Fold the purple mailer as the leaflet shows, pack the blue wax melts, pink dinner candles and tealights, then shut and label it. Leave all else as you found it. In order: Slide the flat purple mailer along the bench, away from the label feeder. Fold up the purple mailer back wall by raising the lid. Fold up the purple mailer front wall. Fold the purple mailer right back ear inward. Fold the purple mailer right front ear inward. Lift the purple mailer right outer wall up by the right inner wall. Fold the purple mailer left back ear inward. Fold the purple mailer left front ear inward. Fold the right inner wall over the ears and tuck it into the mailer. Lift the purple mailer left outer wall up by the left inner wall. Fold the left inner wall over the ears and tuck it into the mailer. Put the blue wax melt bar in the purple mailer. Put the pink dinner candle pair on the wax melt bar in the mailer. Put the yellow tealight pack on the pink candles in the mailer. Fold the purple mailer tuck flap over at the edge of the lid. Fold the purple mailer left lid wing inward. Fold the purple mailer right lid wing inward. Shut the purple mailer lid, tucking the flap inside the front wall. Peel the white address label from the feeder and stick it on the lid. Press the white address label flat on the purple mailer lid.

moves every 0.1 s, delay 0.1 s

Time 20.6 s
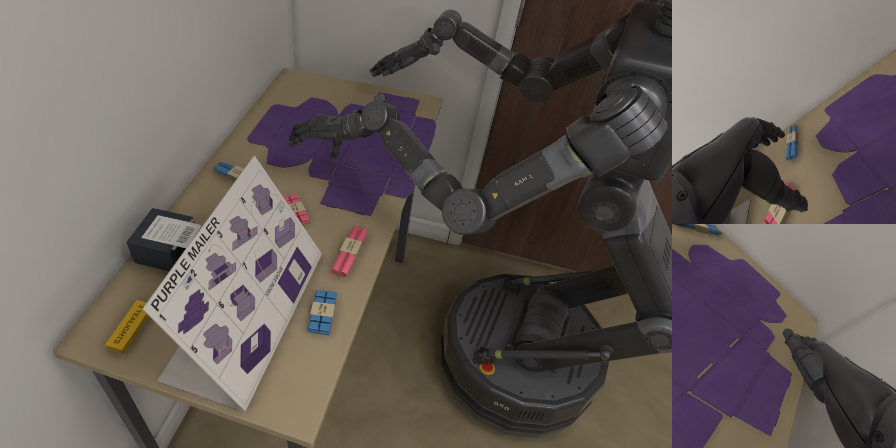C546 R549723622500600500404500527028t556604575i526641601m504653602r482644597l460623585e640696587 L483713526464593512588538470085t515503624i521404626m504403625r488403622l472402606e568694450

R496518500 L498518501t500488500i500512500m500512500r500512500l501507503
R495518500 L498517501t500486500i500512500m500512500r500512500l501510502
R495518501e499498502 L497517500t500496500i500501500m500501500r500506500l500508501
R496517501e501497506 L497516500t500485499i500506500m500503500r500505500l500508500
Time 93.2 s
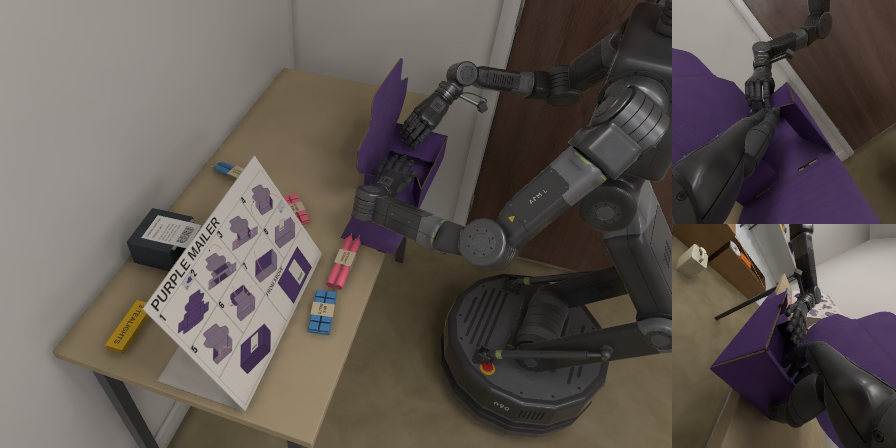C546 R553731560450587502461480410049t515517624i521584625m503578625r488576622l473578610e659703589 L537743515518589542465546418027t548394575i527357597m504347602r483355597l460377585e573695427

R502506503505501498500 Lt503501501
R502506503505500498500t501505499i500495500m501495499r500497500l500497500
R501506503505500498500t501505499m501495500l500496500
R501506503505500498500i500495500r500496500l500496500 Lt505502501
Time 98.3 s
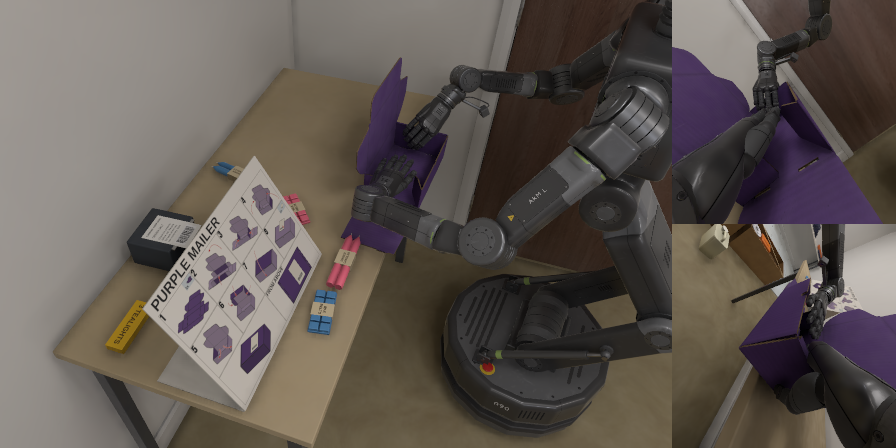C546 R555736565449584517460495408005t516540623i521560624m504560626r487562621l472562610e662703590 L537742515519589542465546419028t547394575i527357597m504347602r483355597l460377585e572694428

R499509501502500505500t499506498i499500500
R499509501501500503500
R500512501501500502500i500501500m500494498r500499500l501499500
R500513501
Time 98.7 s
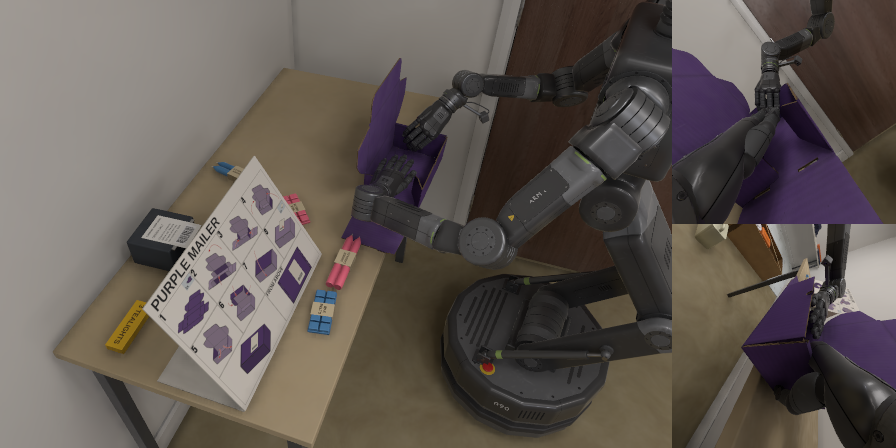C546 R554738565445582519460494408006t516539623i520561624m504560625r487561621l472562610e663704590 L537743515519589542465546419028t546394575i527357597m504347602r483355597l460377585e572694428

R500513502501500501500t499506498i500499499m500495498
Rt500507497m500496498l500498499
Rt500507498 Lt504502501
hold
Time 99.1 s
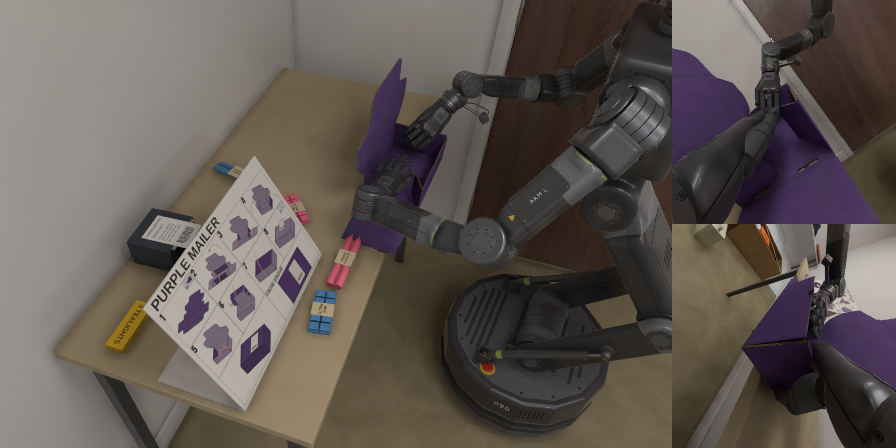C546 R554738565446582519460494409006t516539623i520560624m504559625r487561621l472561609e663704590 L537743515519589542465546419028t546394575i527357597m504347602r483355597l460377585e572694428

hold
R499505502l500499500 L501503499t506502501
R498500504501499502500t501507498 L501500500t504501501
R497498513501497502500 L504500507500499499500t505501500
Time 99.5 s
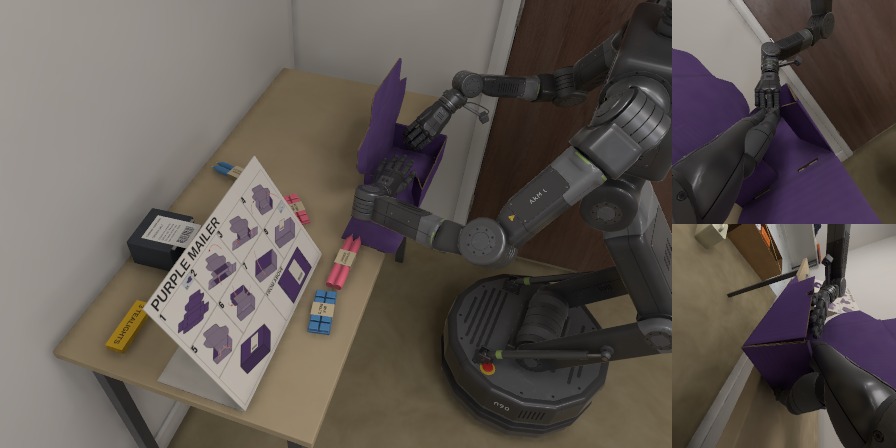C546 R554738565446582519460495408006t516539623i520560624m504560625r487561621l472561609e663703590 L537742515519589542465546418028t547394575i527357597m504347602r483355597l460377585e572694428

R496499522501495502500m500495498 L507500516500496499500t503501500
R498499528501494502500i500499500 L510501523500495499500
R499499529500494502500t500506498 L511501525499494499500
R499499529500495501500 L510501525500494500500t502500500
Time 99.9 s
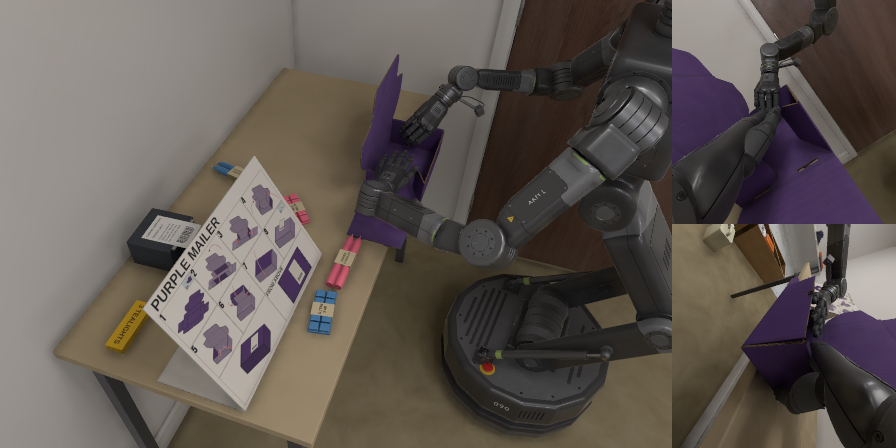C546 R553737573444581515467495406006t516539623i520560624m504560626r487562621l472562609e661700594 L540742522517589543470546416028t549395574i527357597m504347602r483355597l460377585e574696429

R498500527500495501500t499507498 L510501523500495500500t503501500
R498500518m500494498 L507501515t502500500
L504501507500499499500t502501500
R501500501500500501500i500498500
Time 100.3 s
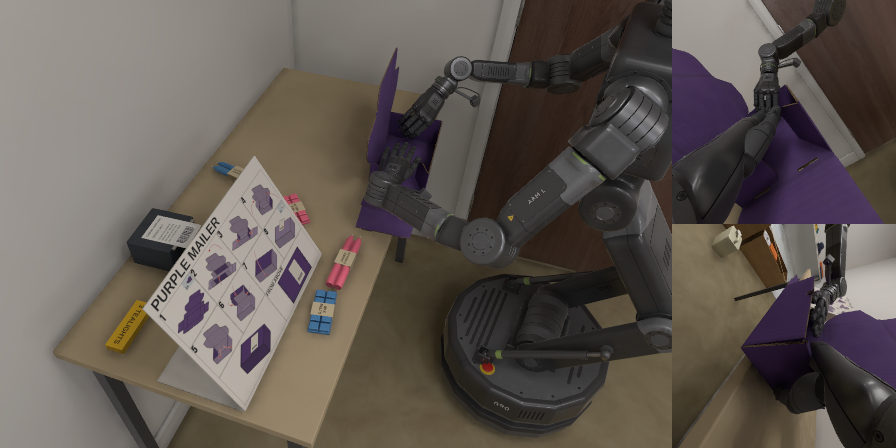C546 R552737580443581513471495404006t516539623i520560624m504560626r487562621l472562609e660698597 L542742528515589543474546415028t549394574i527357597m504347602r483355597l460377585e575698431

hold
Lt501500501
R500499500500500500500t500504499i500499500m500497499l500499500 Lt502501501
R500498501499499499500t501500500i500501500m500501500r500501500l501500500 Lt501500501
R499496501499499498500t500499500l500501500 Lt501501500
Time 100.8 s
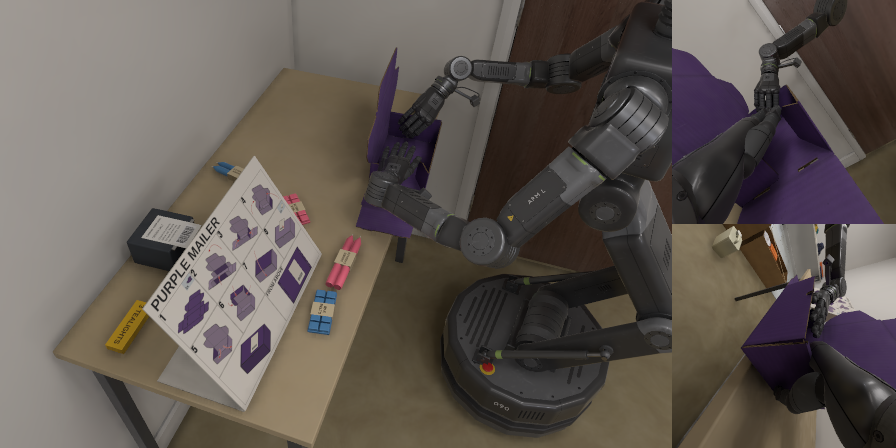C546 R552737580444582513472495404006t516538624i520560624m504560626r487562621l472562609e659697597 L542742528515589544474546415028t550394574i527357597m504347602r483355597l460377585e575698431

R498495501499499498500t500498500i500502500m500502500r500502500l500502500
R499490500499499497500t499498500i500503500m500502500r500503500l499503500 L502492497500499500500
R500483499498500494500t500497500i500503500m500503500r500503500l500503500 L502475493t500500501
R501471498496501489500t499489500i500510500m500508499r500508500l500509500 L504466481501496499500e500488467
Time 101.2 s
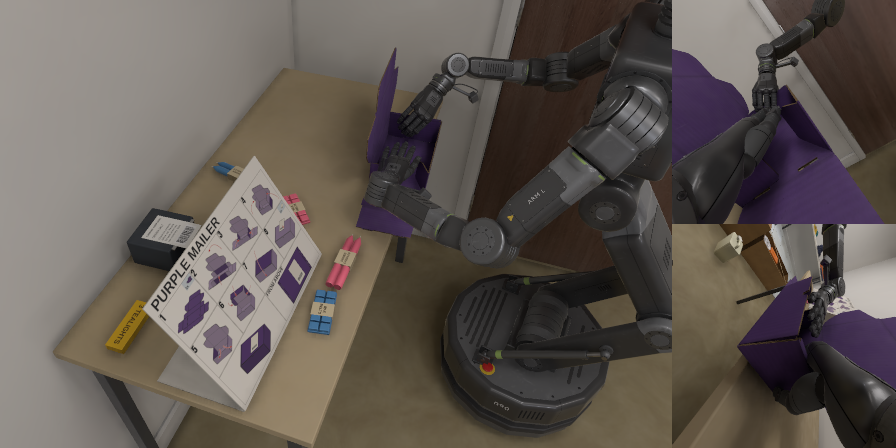C546 R551735581447584511473495404011t516536624i521563624m504563626r487564621l472564609e657695598 L542741528515589544475546415028t550395574i527357597m504347602r483355597l460377585e575697429

R502459496494502485500t499483500i500516501m500513499r500511500l500511500 L507470464502492498500t501500500
R504456493492505484500t499479500i500520501m500514499r500512501l500513500 L511484448503488497500t505501500
R506462488490510485500t500479501i500520501m500516500r500514501l500518500 L513491440503486497500
R510473482488516487500t500480500i500519500m500518500r500517501l500516499 L515494438503484497500t504501500
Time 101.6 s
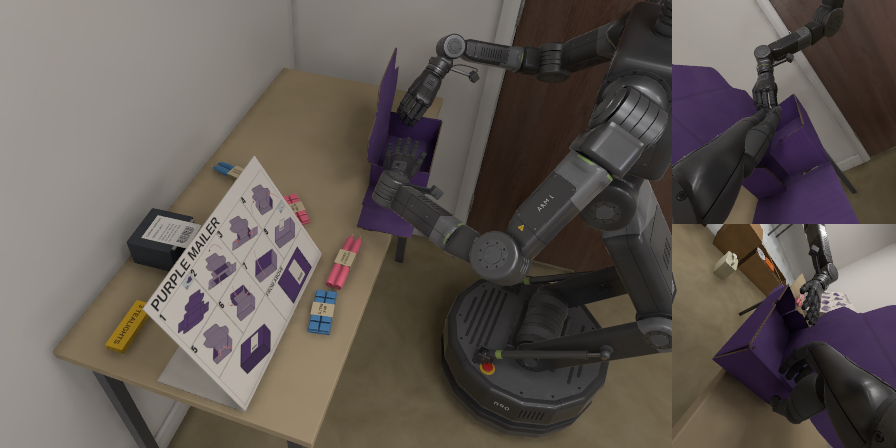C546 R553722579463593505467492406046t515518624i521581625m504577625r487576622l473578610e651689602 L544731514512587547485549414029t553395575i527357597m504347602r483355597l460377585e582692409

R514484477487522490500t500487500i500511500r500515500l500511498 L516495439504484497500
R517492474487526492500i500504500r500509499l500506498 L518498445505482498500t501500500
R518496473486529493500i500498500 L521502451506479501500t501500500
R518496472486529493500t500499500i500497500 L525507458506476504500t501500500
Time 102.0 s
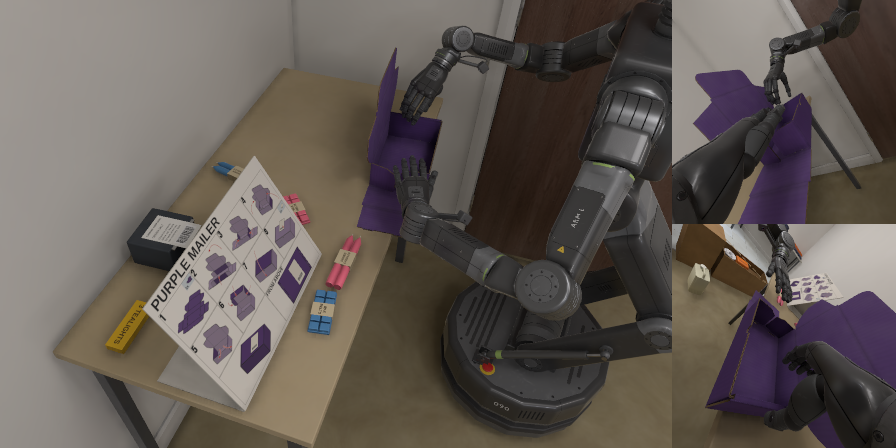C546 R558716570476597498441484421076t515502624i521595626m504592625r487593622l473592608e656693600 L550730492503584554506554416030t556396575i527357597m504347602r483355597l460377585e600685388

R518497472486529493500e521521484 L528512463507472506500
R516502475488527494500 L523512472505475506500t502501500
R513512479490522495500 L514508484t499500500
R508526487493515496500 L503503495500495502500t499500500
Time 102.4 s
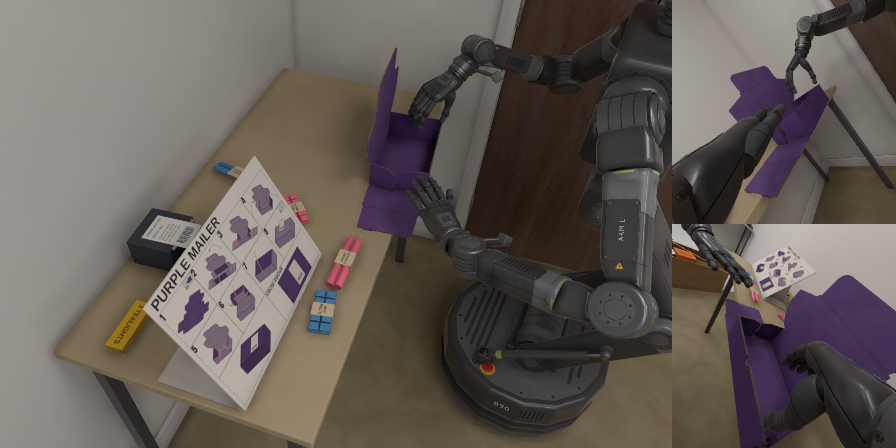C546 R565716559482598490416479451076t515501624i521592626m504592625r487593621l472594607e664701594 L558733479480579558528561426030t557397575i527357597m504347602r483355597l460377585e628687384

R502540495 Lt498499500
R498548500
R498548502
R498541501
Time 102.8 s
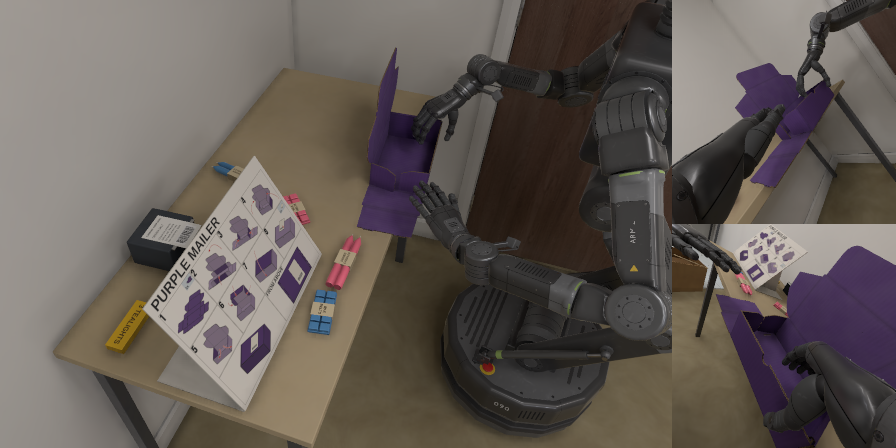C546 R566731557483598487411479460076t515501624i521592626m504592625r487593621l472594607e669705589 L558734479478579557528561426030t556396575i527357597m504347602r483355597l460377585e628688384

R497532502 Lt501500500
R496526502
R495523502
R496518501
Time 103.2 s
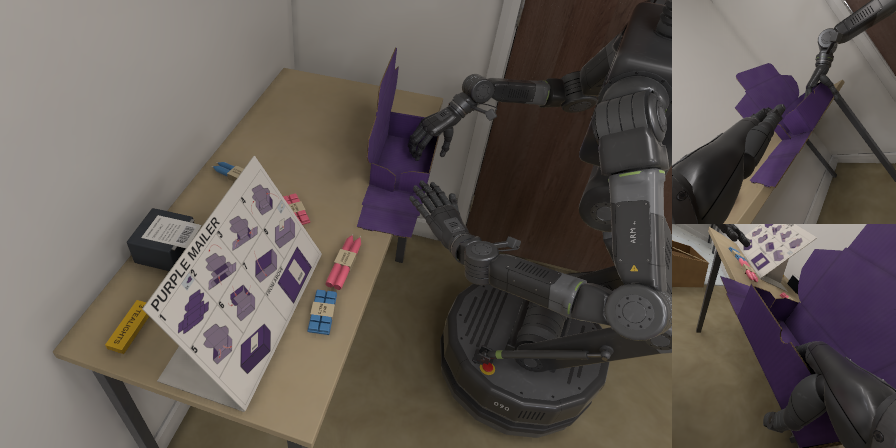C546 R564742557482598486411478460075t515501624i521592626m504591624r487593621l472594607e669706587 L559734479478579557528561426030t557397574i527357597m504347602r483355597l460377585e628688384

R499517502 Lt498499500
L498500502
hold
Rm498503504 Lt501500500
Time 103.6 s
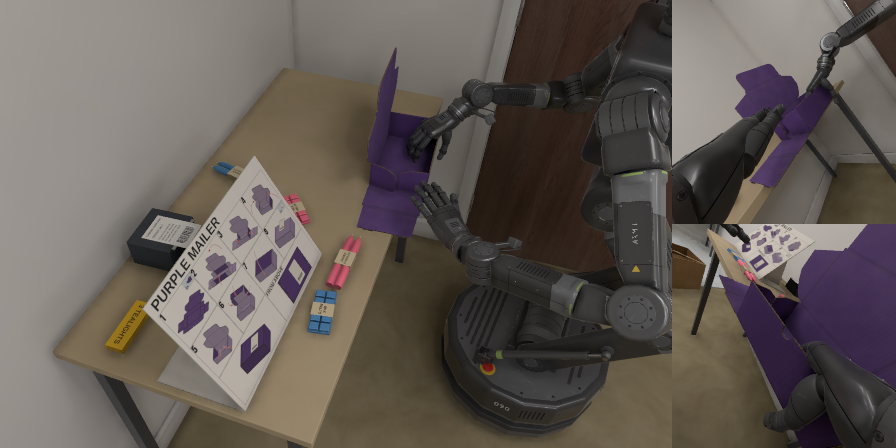C546 R564743557479597486412475460074t515501624i521592626m505589622r487593621l472594607e670707586 L559734479478579557528562426029t556396574i527357597m504347602r483355597l460377585e628688384

Rm498504504
Ri501500500m498505505
Rm497506505 Lt499500500
Rm497507505 L498499502t498499500
Rm497509505
Rm497510505 Lt500499500
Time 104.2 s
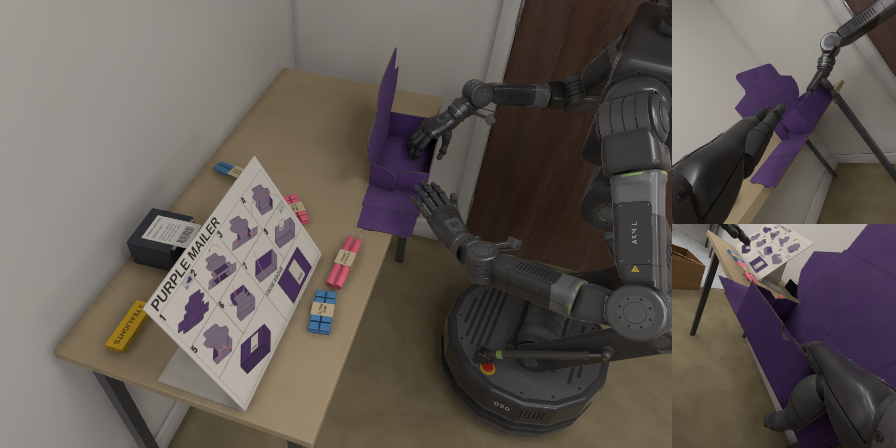C546 R564742557478597486412474460074t515501624i522592626m505588623r487593621l472594607e670707586 L559733479478579557528561426030t556396574i527357597m504347602r483355597l460377585e627688384

Ri499500500m497509505 L498500501t499500500
Lt501500500
Rm498506503 Lt497499500
Lt507506504i499505505m500502502r500501501
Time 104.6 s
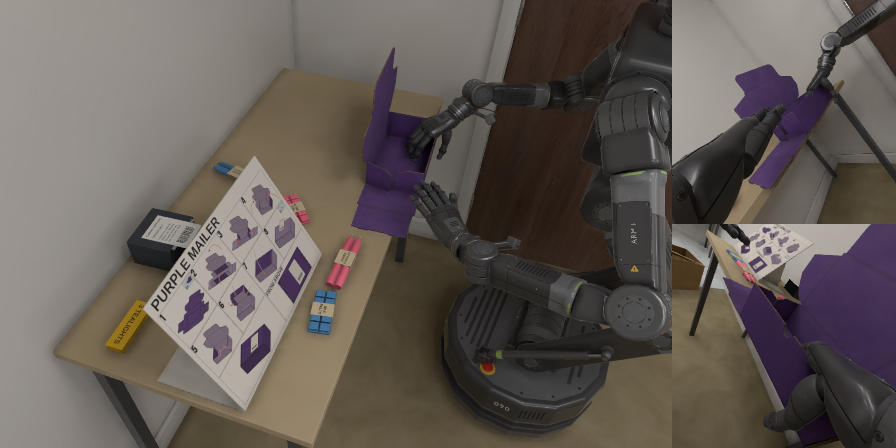C546 R563742557478596486412474460076t515501624i521592626m504593626r487593621l472594607e670707587 L559733479478579557528561426030t556396574i527357597m504347602r483355597l460377585e627688384

Rm498505502 Lt522531520i497516516m500513512r501506506l501501501
Lt516562538i495525521m500528519r503516514l503504505
Rm499501502 Lt483586546i495532521m500535519r504526519l507510511
Rm499499501 Lt441588532i497523513m500533512r504530517l509513512
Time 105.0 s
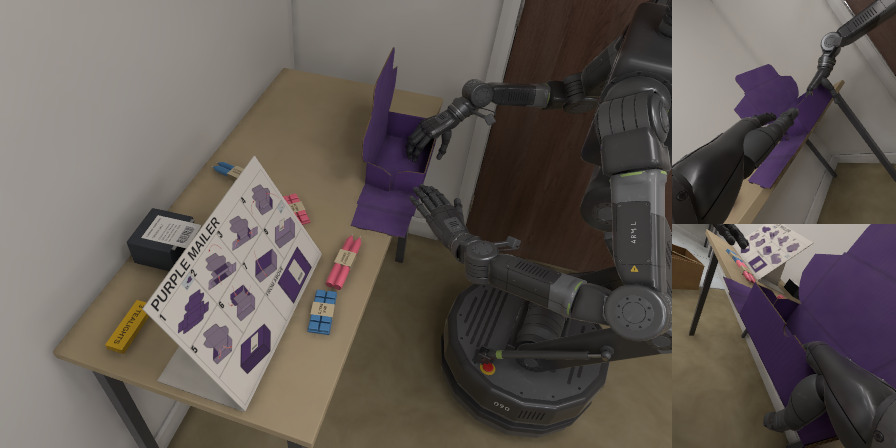C546 R563743557478596486412474460079t515501624i521592626m503598626r487593621l472594607e670707586 L558734479478579557528561426050t576436601i523375615m504366617r484365607l462379588e627688384

Rm500498501 Lt448559514i499513506l508514511
Rm500497501 Lt466532500m500510502r501512505
Rm500496502 Lt489512497r500505502l502505504
Rm500495502 Lt494505498l502503502
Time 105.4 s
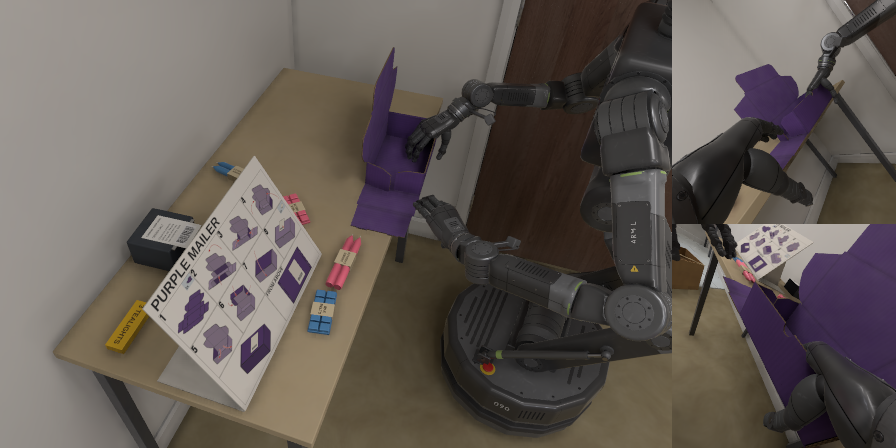C546 R563743557478597486412474460079t515501624i521592626m503598625r487593621l472594607e670707586 L558734479478579557528561426096t520509624i521394624m504393626r487392621l471395601e627688384

Rm500493502 Lt496502499l502502502
L500504500501500500500l501500500
Rm500491501 L506524497505500502500e528523522
Ri501500499 L513546495511500505500e545541546
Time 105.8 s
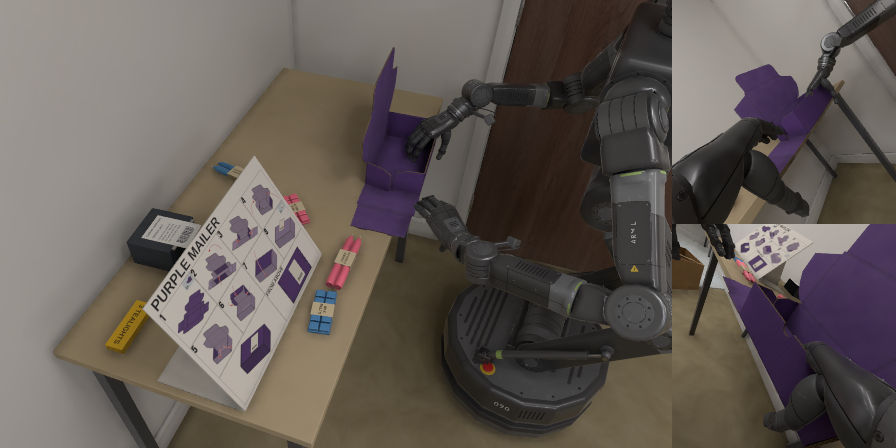C546 R563743557478597486412474460078t515501624i521592626m503597625r487593621l472594607e670707586 L559734479478578558528562427096t515512623i521394624m504393626r487393622l472396602e630690387

Rm501490501 L512560499519496508500e547553569
Rm501489502 L506560506524492510500e528551581
Rm501488502 L495550513522491510500
Ri500500501m501487502 L485537515517493508500
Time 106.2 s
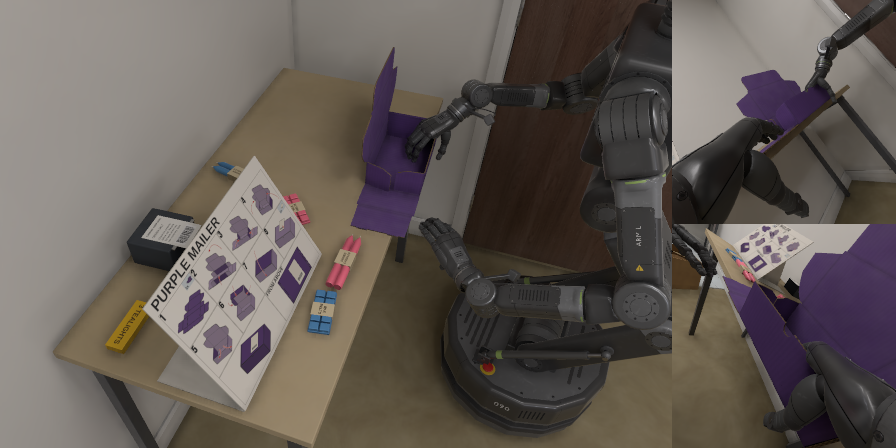C546 R563743557478597486412474460078t515501624i522592625m504597625r487593621l472594607e669707586 L562755479466559574524581447096t515512623i521394624m504393626r487393622l472396602e642709414

Rm501486502 L475522514510496505500
Rm500485502 L469509511
Ri499500500m500485502 L475495508
Rm500484501 L485485504
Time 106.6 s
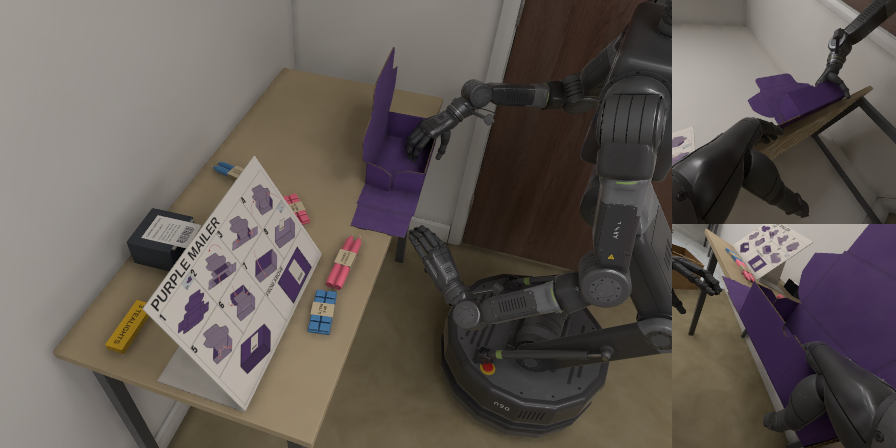C546 R563743557478596486412474460078t515501624i522592626m504596625r487593621l472594607e670707586 L553761484459546579521589459096t515512623i521394624m504393626r487393622l472396602e632714424

Rm500484501 L495476502e509496487
Rm500483501 L498471501e513494484
L498465504m500500499e514493483
Rm501482501 L497460508499500499500e513492483
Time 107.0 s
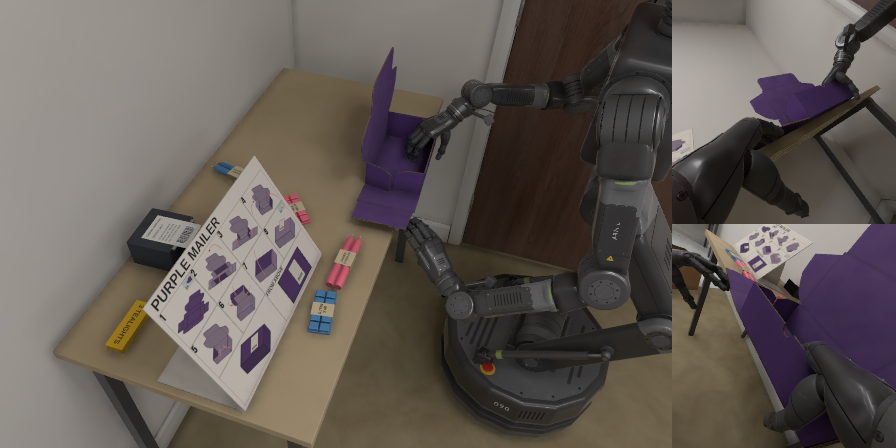C546 R563743557478596486412474460078t515501624i521592625m503596625r487593621l472594607e670707586 L551753485460547578521588458096t515512623i521394624m505395626r487394622l472396602e636712419

Rm501481501 L495457513497501498500m499498499e506491480
L493456518495503497500m498496499e497489476
Rm501480500 L493466515495503497500m498495499e492491479
Rm502479500 L495482509e494495488
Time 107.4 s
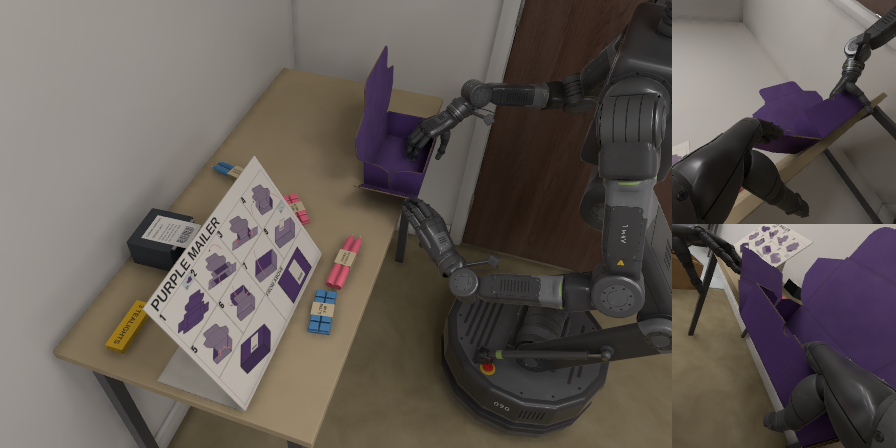C546 R562743557478596486412474460078t515501624i521592625m503596625r487593621l472594607e669707586 L549737489462552577522586453096t515512623i521394624m505396625r487394622l472396602e635709411

Rm502478500 Li499500500m499496499e499499497
Rm502478499
Rm501477499 Lm500498500
Li498498499
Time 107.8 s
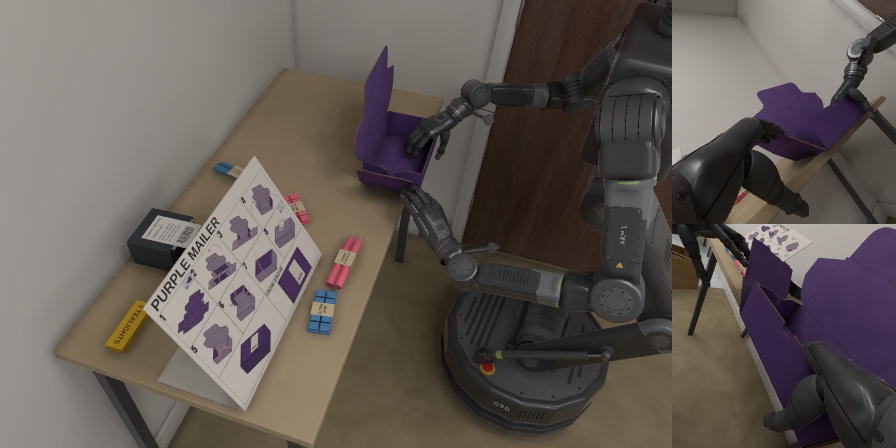C546 R562743557477596486412474460078t515501624i521592625m504596625r487593621l472594607e669707586 L549734491464553577523585452096t515512623i523395625m503392625r487394622l472396602e635709410

Rm501476499 Li497498499
hold
Rm502475499
Li497498499m501500500
Rm502474498
Rm501474498 Li496498499m502500500
Lm502500500
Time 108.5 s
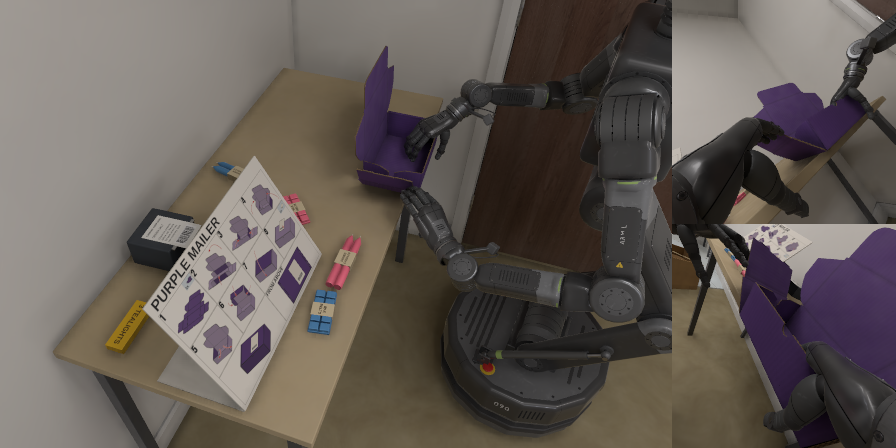C546 R562742557477596486412474460075t515501624i521592625m505591625r487593621l472594607e669707586 L549734491464553577523585452096t515512623i522395624m503393625r487394622l472396602e635709410

Lm502500500
Li496499499
Rm501483500 Li496500499
Rm500485501 Li497502500
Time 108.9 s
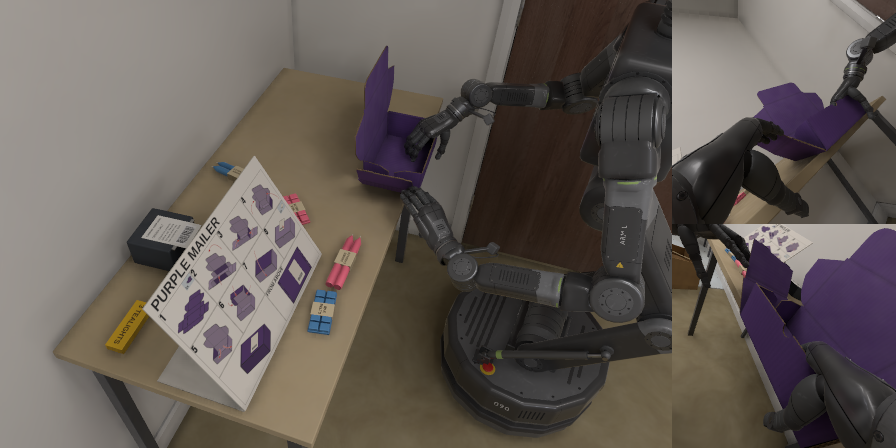C546 R562742557477596486412474460072t515501624i521592625m504584623r487593621l472594607e669707586 L549734491464553577523585452096t515512623i521395624m504394625r487394622l472396602e635709410

Rm500488502 Li497503501m502499500
Rm500490502 Li497504501
Rm500492503 Li497506501
Rm501494503 Li497507501
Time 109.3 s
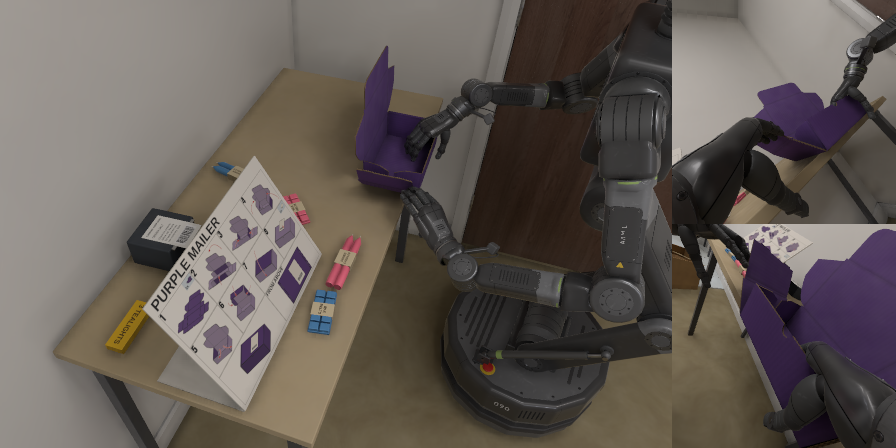C546 R562742557477596486412474460072t515501624i521592625m504584624r487593621l472594607e669707586 L549734491464553577523585452096t515512623i521397624m504395626r487394622l472396602e635709411

Rm501496503 Li497508502m502497499
Rm501497503 Li497509502
Rm500499503 Li497510503m502495499
Rm500500503 Li497510502
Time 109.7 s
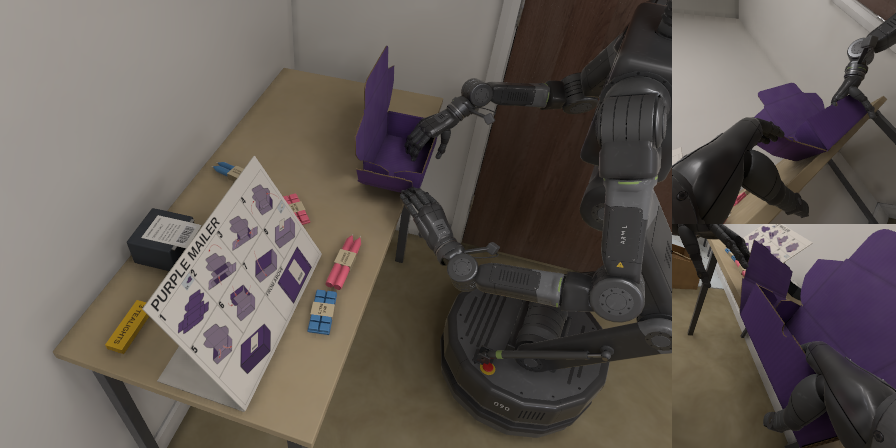C546 R563742557477596486412474460072t515501624i521592625m505585625r487593621l472594607e669707586 L549734491464553577523585453096t515512623i521399625m504397626r487394622l472396602e635709411

Rm500502503 Li497510502
Rm500503504 Lm503493498
Rm500504504 Li497510502m503492498
R503517500m500505504
Rm500506504 Lm503491498
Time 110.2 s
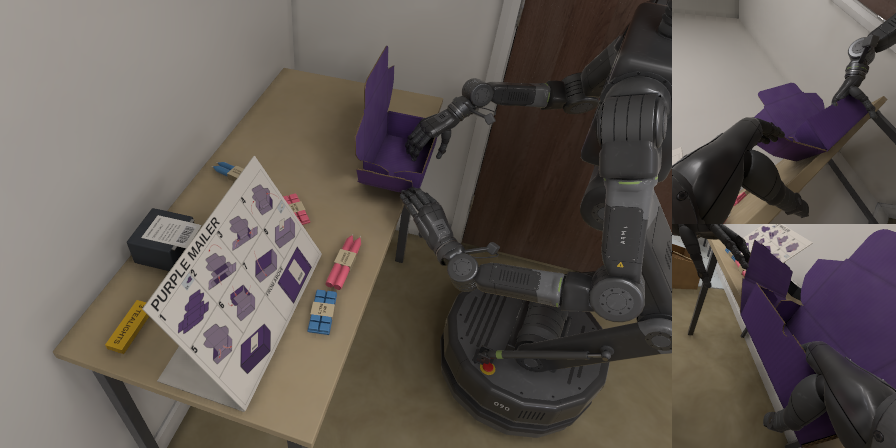C546 R563742558477596486412474460073t515501624i521592625m504587625r487593621l472594607e670707587 L549734491464553577523585453096t515512623i521399626m504397626r487394622l472396602e635709411

Rm500507503 Li497509502m503491498
Rm500508503 Lm503490498
Rm500509503
Rm500510503 Lm504489497
Rm500511503
Rm499512503 Lm504489497
Rm499513503 Lm504489497
Rm499513503
Rm499514503 Lm504488497
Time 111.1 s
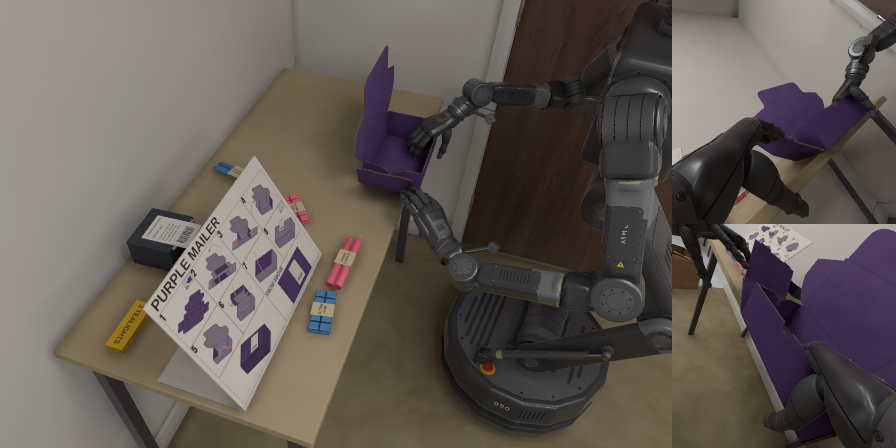C546 R563742558478597486412474461076t515501624i521592625m504591625r487593621l472594607e670707587 L549734491464553577523585452096t515512623i521398625m504395625r487394622l472396602e635709411

hold
Rm500505502 Li497509502m504488498
Rm500501502
Rm501498502
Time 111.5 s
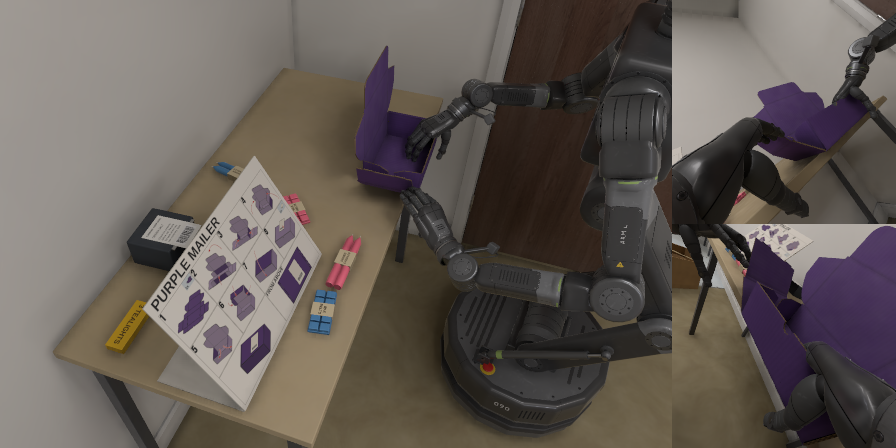C546 R563743558478597486412475460082t515501624i521593625m503603626r487593621l472594607e669707586 L549734491464553577523585452096t515512623i521398625m504394625r487394622l472396602e635709411

Ri501499500m501495502
Ri501498500m501492501 Li496509501
Rm501490501 Li500494499m502497499
Rm501487501 Li502488497m501500500
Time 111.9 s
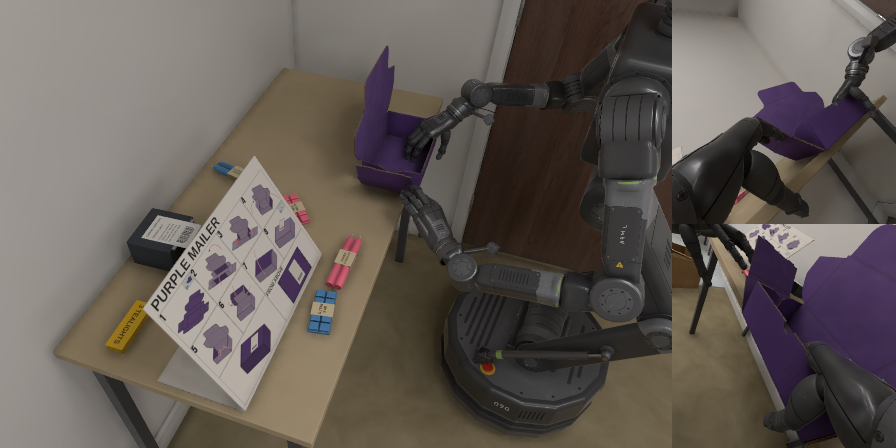C546 R563743558479597487412475461083t515501624i521594625m504605627r487593621l472594607e669707586 L549735491464553577523585452096t515512623i518407627m507385624r487394622l472396602e635709411

Ri501498501m501485501 Lm500502500
Ri501498501m501483500 Li502494498m500504500
Ri501498501m501482500 Lm499505501
Rm501480499 Lm499505501
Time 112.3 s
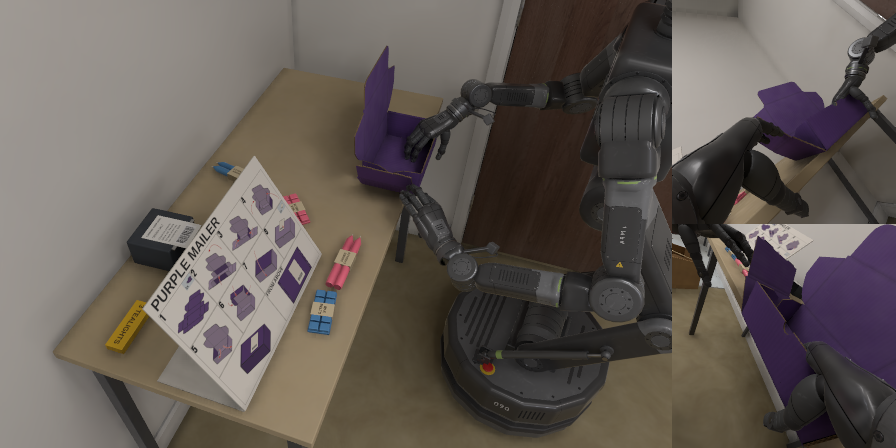C546 R563743557478597486412475461081t515501624i521593625m504603626r487593621l472594607e669707586 L549734491464553577523585452096t515512623i520395624m507388624r487394622l472396602e635709411

Rm500478498 Lm498504501
Ri501498500m500478498 Lm498503501
Rm500479498 Li501498500
Rm500480499
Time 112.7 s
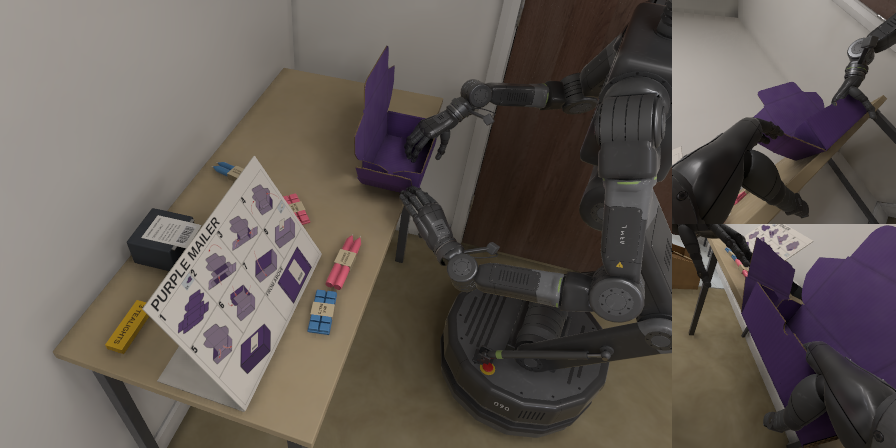C546 R562743557478597486412474460077t515501624i521592625m504596624r487593621l472594607e669707586 L549734491464553577523585452096t515513623i521395624m505393625r487394622l472396602e635709411

Rm500481499 Li501498499
Rm500482500
Ri500499501
Rm500483501
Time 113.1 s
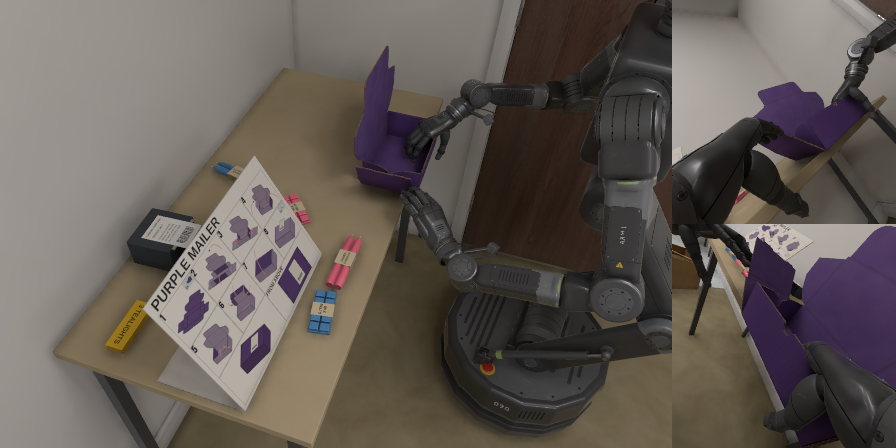C546 R562743557478597486412474460075t515501624i521591625m504591623r487593621l472594607e669707586 L549734491464553577523585452096t515512623i521395624m504393625r487394622l472396602e635709411

Rm500485502 Li500499500
Ri500500499 Li500501500
Ri500501499m501488503 Li500503501
Li500505501
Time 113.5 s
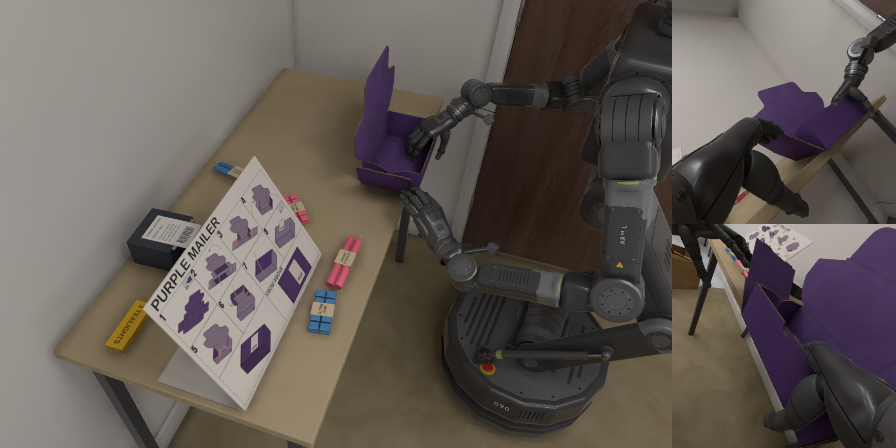C546 R562742557478597486412474460073t515501624i521591625m503588624r487593621l472594607e669707586 L549734491464553577523585452096t515512623i521397624m504393625r487394622l472396602e635709411

Rm501489503 Li500506502
Rm501490503 Li500506502
Rm501491503 Li500498500
Rm501492503 Li500493498
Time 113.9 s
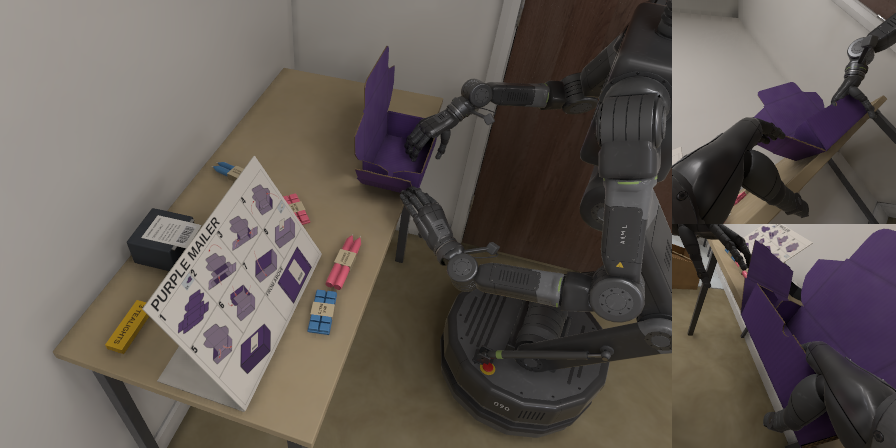C546 R562742557477596486412474460074t515501624i521592625m504588625r487593621l472594607e669707586 L549734491464553577523585452096t515512623i521402626m504393625r487394622l472396602e635709411

Rm501493502
Rm501494502 Li500495499
Li500496499
Rm501495502 Li500495499
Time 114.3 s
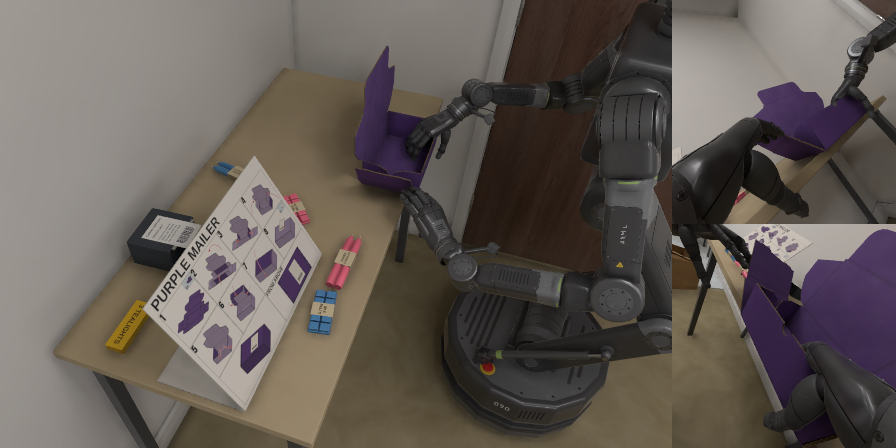C546 R563742558477596486412473460074t515501624i521592625m504589625r487593621l472594607e670707586 L549735491464553577523585452096t515512623i521397625m504393625r487394622l472396602e635709411

Rm500496502
Li500496498
Rm500497502
Li500496498
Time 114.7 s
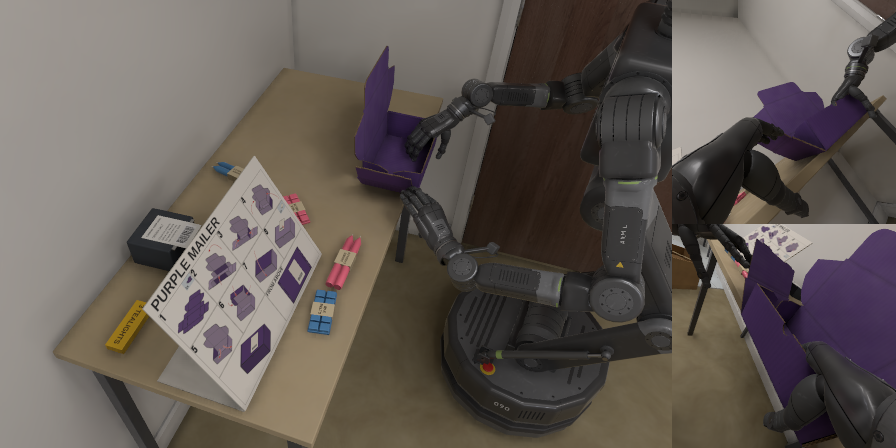C546 R563742558477596486412474460074t515501624i521592625m504589625r487593621l472594607e670707586 L549734491464553577523585452096t515512623i521396625m504393625r487394622l472396602e635709411

Rm501498503 Li501495498
Rm501498503 Li501497499
Rm501499503
Li501497499
Rm500500503
hold
Rm500501503
hold
Rm501502503
hold
Rm501503503
hold
Rm500503503
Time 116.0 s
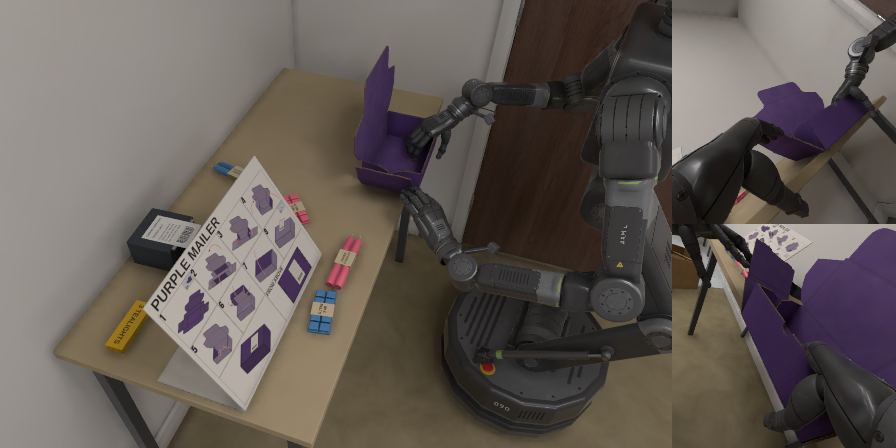C546 R563742558478596486412474461075t515501624i521592625m504591625r487593621l472594607e670707586 L549734491464553577523585452096t515512623i521396625m504393625r487394622l472396602e635709411

Rm500504503 Lt500495501i500501500m500501500r500501500l500501500
L495495499500502500500t500488502i500507501m500507500r500506500l500505503
Rm500504503 L490489496500505500500t500483502i500512501m500512500r500511500l500508504
Rm500504503 L486484497500507500500t500486501m500512500r500511500l500507504
Rm500505503 L484484500499507500500t500490500m500512500r500511500l500507503
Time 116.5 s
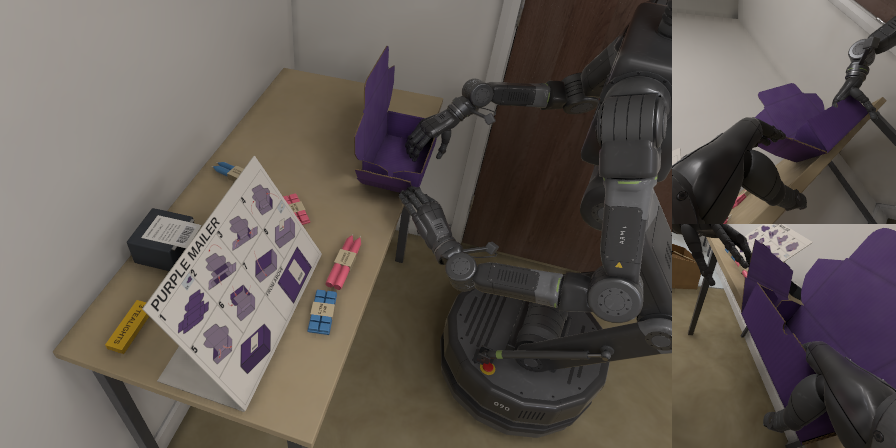C546 R563742558478597486412474461075t515501624i521592625m504591625r487593621l472594607e670707587 L547732490466553578521585452079t515499625i521407627m504403625r487402622l472402605e630708408

L485484509499507500500t500498500i500505499m500505500r500510500l500506503
L486486518499507500500t500498500i500501499m500505500r500504500l500508503e471496495
L487487527499507499500i500502500m500504500r500504500
Rm500506503 L487488531499506499500t500500499i500498500m500501500
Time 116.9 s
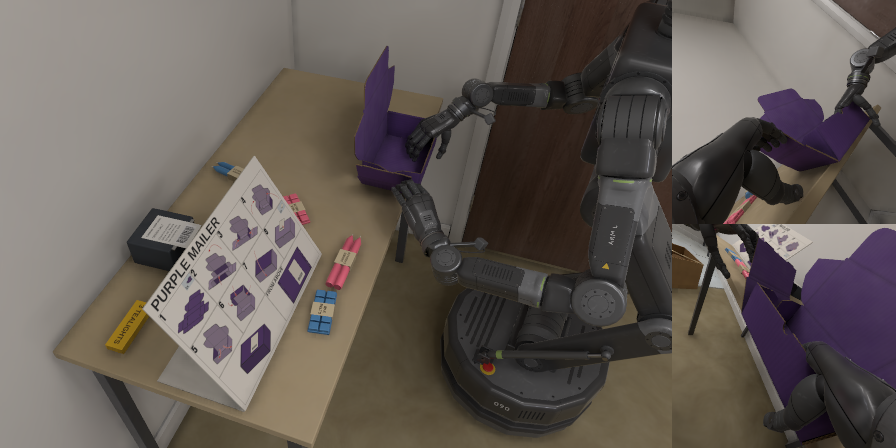C546 R563742558478597486412474461075t515501624i521592625m504591625r487593621l472594607e670707587 L542726494474553580516585449066t515493625i521413626m504412625r487412622l472410609e619706406

L488488534499506500500t500490500i500504500m500502500
L489488536499506500500t501479498i500510499m500505499
Rm500507503 L493487538499506501500t501474497i500513499m500508499
L497486539499505502500t500508500i500496500m500499500
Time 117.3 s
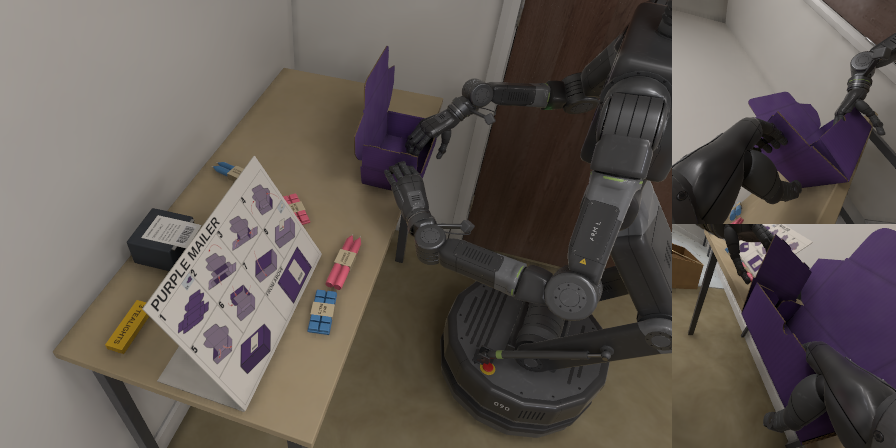C546 R563742558478597486412474461075t515501624i521592625m504591625r487593621l472594607e670707586 L539721506480554582512584447046t516480624i521421625m504416625r487414622l472412610e608707411

L500489538495505503500t499517501i500489500m500497500
Rm500508503 L500493536489507505500i500486500e462487501
L499498530482509507500i500489500m500499500
L498503524478509508500
